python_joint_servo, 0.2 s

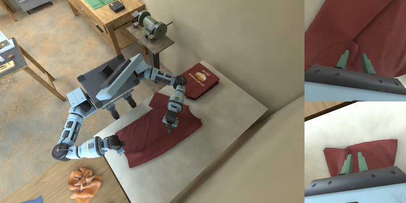R joints 124 47 -91 117 -88 90 -19, 454 -196 92, 0 0 -100, -100 2 0, 18. L joints 104 42 -73 102 79 -97 0, 518 207 47, 0 -1 -100, -85 -52 1, 39. Torso joints 356. Base. Camera 812 -76 1215, -42 23 -88, 58 81 -7
right.servo_j([2.159, 0.818, -1.595, 2.046, -1.535, 1.571, -0.323])
right.gripper.move(0.018)
left.servo_j([1.811, 0.729, -1.274, 1.788, 1.382, -1.701, -0.006])
left.gripper.move(0.039)
torso.move(0.356)
base.move(0.000, 0.000, 0.000)

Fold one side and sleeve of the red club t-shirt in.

right.gripper.move(0.021)
